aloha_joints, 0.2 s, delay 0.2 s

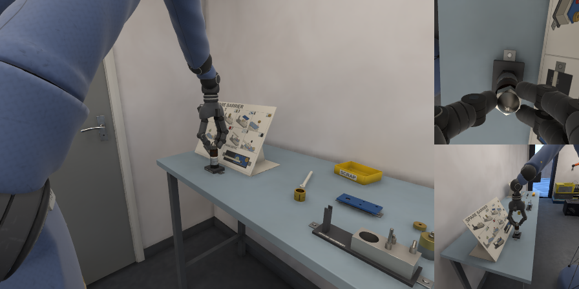R joints 146 -10 -147 97 -17 47 -156, 737 133 119, 0 0 -100, 100 -5 0, 20, tips 0 -22 176, 15 20 177, -15 22 178. Torso joints 533. Base. Camera 141 -574 389, 63 72 -28, 74 -67 -3
[2.547, -0.174, -2.562, 1.701, -0.291, 0.828, -2.728, 0.13, 0.000, -0.022, 0.176, 0.015, 0.020, 0.177, -0.015, 0.022, 0.178, 0.533, 0.000, 0.000, 0.000]

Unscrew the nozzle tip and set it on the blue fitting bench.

[2.523, -0.136, -2.510, 1.696, -0.389, 0.821, -2.720, 0.18, 0.000, -0.026, 0.176, 0.015, 0.024, 0.177, -0.015, 0.027, 0.178, 0.533, 0.000, 0.000, 0.000]
